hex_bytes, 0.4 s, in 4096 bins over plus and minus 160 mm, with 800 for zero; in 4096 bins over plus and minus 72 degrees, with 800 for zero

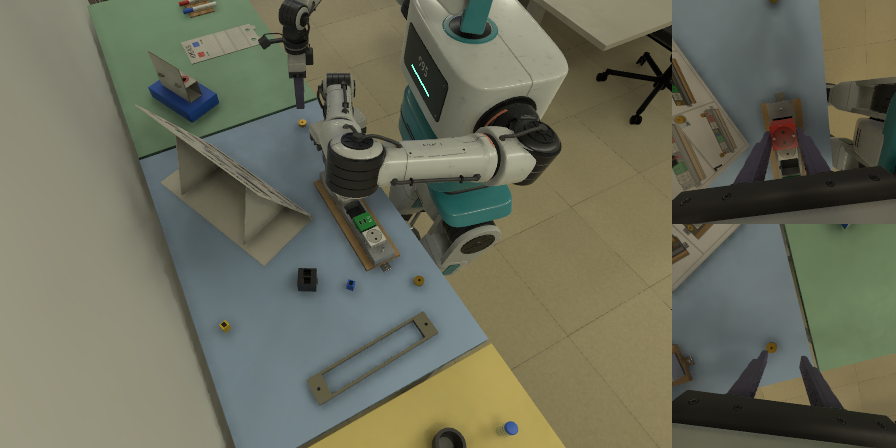R -104 856 993, 0 100 0, -5 0 100, 59. L 11 841 702, 1 100 0, 89 -1 45, 44. Base. Camera 947, 1 85 53, 100 -1 0

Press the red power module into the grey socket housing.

8008008008008008008A980280389F8057FD7FFBC2800800800
